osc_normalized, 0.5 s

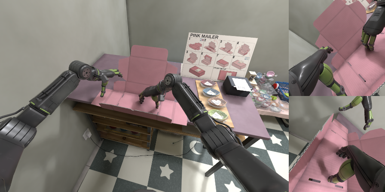R 566 2 816, 1 0 -100, 37 93 1, 81, tips 14 -2 124, 21 94 125, 4 93 125, -13 95 121, -28 95 107. L 609 210 902, 12 -7 -99, -88 45 -14, 96, tips 15 36 107, 21 -129 107, 4 -130 108, -13 -131 104, -30 -121 88. Base. Head 3 46. Camera 75 5 1368, 71 3 -70, 5 -100 0

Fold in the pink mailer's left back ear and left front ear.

[0.000, 0.000, 0.000, 0.000, 0.000, 0.000, -0.64, 0.001, 0.008, 0.001, 0.000, 0.000, 0.000, 0.002, 0.006, -0.003, 0.000, 0.000, 0.000, 0.000, 0.000, 0.000, 0.358, 0.183, -0.121, -0.035, -0.080, -0.099, -1.00, 0.000, 0.000, 0.000, 0.000, 0.000, 0.000, 0.000, 0.000, 0.000, 0.000, 0.000, 0.000, -0.003, -0.006, -0.013, 0.000, 0.000, 0.000, 0.000, 0.000]
